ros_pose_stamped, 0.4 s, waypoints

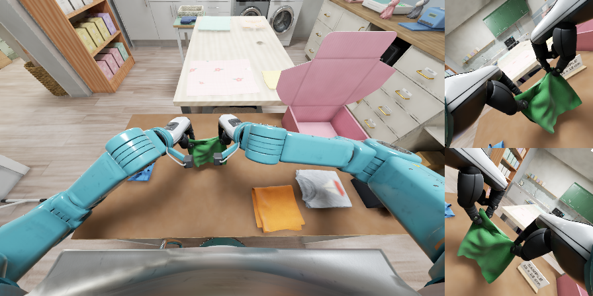R 446 1 986, 23 22 -95, 93 24 28, 0, tips 16 39 123, 16 54 124, 7 45 63. L 437 98 988, 26 -18 -95, -95 10 -28, 0, tips 14 -32 124, 17 -47 124, 7 -45 63. Base. Head 0 54. Camera 136 0 1365, 58 0 -81, 0 -100 0
right_pose: {position: {x: 0.4455, y: 0.0007, z: 0.9864}, orientation: {x: 0.595, y: 0.788, z: 0.156, w: 0.025}}
right_gripper: {position: 0.0000}
right_thumb: {thumb_x: 0.0160, thumb_y: 0.0385, thumb_z: 0.1234}
right_index: {index_x: 0.0164, index_y: 0.0540, index_z: 0.1244}
right_middle: {middle_x: 0.0066, middle_y: 0.0447, middle_z: 0.0631}
left_pose: {position: {x: 0.4367, y: 0.0979, z: 0.9876}, orientation: {x: -0.652, y: 0.741, z: -0.156, w: 0.037}}
left_gripper: {position: 0.0000}
left_thumb: {thumb_x: 0.0141, thumb_y: -0.0324, thumb_z: 0.1241}
left_index: {index_x: 0.0173, index_y: -0.0472, index_z: 0.1243}
left_middle: {middle_x: 0.0065, middle_y: -0.0449, middle_z: 0.0627}
base: {forward: 0.0000, left: 0.0000, turn_left: 0.000}
head: {pan: -0.002, tilt: 0.950}

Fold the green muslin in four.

right_pose: {position: {x: 0.4073, y: 0.0008, z: 0.9627}, orientation: {x: 0.613, y: 0.780, z: 0.127, w: -0.005}}
right_gripper: {position: 0.0006}
right_thumb: {thumb_x: 0.0171, thumb_y: 0.0522, thumb_z: 0.1184}
right_index: {index_x: 0.0187, index_y: 0.0417, index_z: 0.1188}
right_middle: {middle_x: 0.0066, middle_y: 0.0448, middle_z: 0.0631}
left_pose: {position: {x: 0.4049, y: 0.0978, z: 0.9632}, orientation: {x: -0.647, y: 0.752, z: -0.130, w: 0.003}}
left_thumb: {thumb_x: 0.0171, thumb_y: -0.0492, thumb_z: 0.1180}
left_index: {index_x: 0.0208, index_y: -0.0299, index_z: 0.1160}
left_middle: {middle_x: 0.0065, middle_y: -0.0449, middle_z: 0.0626}
base: {forward: -0.0002, left: -0.0002, turn_left: 0.000}
